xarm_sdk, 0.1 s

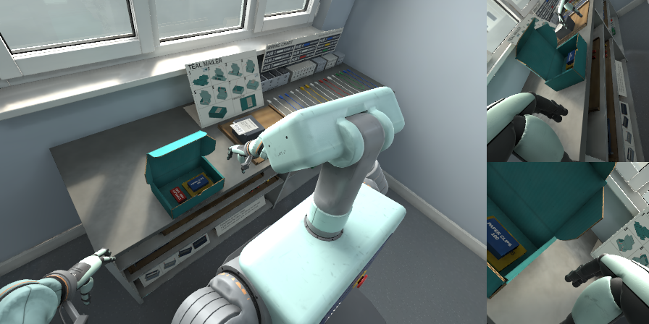R 468 -163 829, 0 0 -100, 100 3 0, 74, tips 13 -5 105, 17 81 107, 3 84 105. L 334 371 876, 0 0 -100, -64 77 0, 81, tips 13 11 103, 18 -89 104, 3 -89 105. Base. Camera 44 280 1537, 44 -50 -75, -63 -76 14
right.set_servo_cartesian([467.8, -163.1, 829.2, 179.8, 0.0, 92.0])
right.set_gripper_position(785)
right.move_thumb(12.8, -4.8, 104.6)
right.move_index(17.3, 81.0, 106.6)
right.move_middle(3.2, 83.5, 105.2)
left.set_servo_cartesian([333.7, 371.4, 876.4, -179.9, 0.0, -140.2])
left.set_gripper_position(850)
left.move_thumb(13.2, 10.8, 103.1)
left.move_index(17.5, -89.1, 104.2)
left.move_middle(3.2, -89.4, 104.8)
base.move(0.0, 0.0, 0.0)

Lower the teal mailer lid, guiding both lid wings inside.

right.set_servo_cartesian([480.4, -161.6, 835.6, 181.1, -7.2, 94.1])
right.set_gripper_position(693)
right.move_thumb(12.8, 3.2, 104.6)
right.move_index(17.3, 79.0, 105.6)
right.move_middle(3.2, 75.0, 105.2)
left.set_servo_cartesian([358.3, 353.0, 878.4, -177.7, -7.0, -138.1])
left.set_gripper_position(750)
left.move_thumb(12.2, -2.2, 104.1)
left.move_index(17.5, -81.1, 105.2)
left.move_middle(3.2, -79.9, 104.8)
base.move(0.1, 0.0, 0.0)
